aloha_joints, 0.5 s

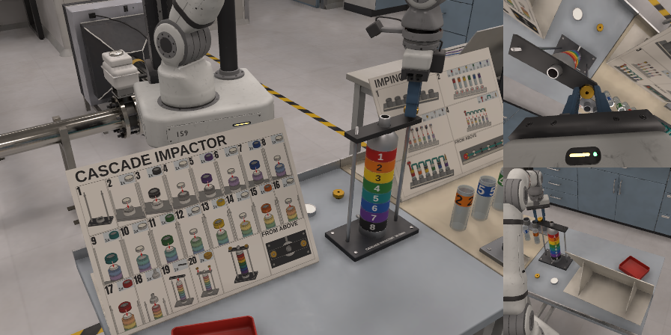R joints -37 33 84 0 62 166, 538 359 285, 0 0 -100, -77 63 0, 27. Torso joints 543. Base. Camera 1304 -193 683, -83 24 -51, 30 95 -3
[-0.644, 0.579, 1.474, -0.001, 1.082, 2.901, 0.24, 0.543, 0.000, 0.000, 0.000]

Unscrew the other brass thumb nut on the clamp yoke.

[-0.643, 0.569, 1.483, 0.000, 1.076, 1.813, 0.00, 0.543, 0.000, 0.000, 0.000]
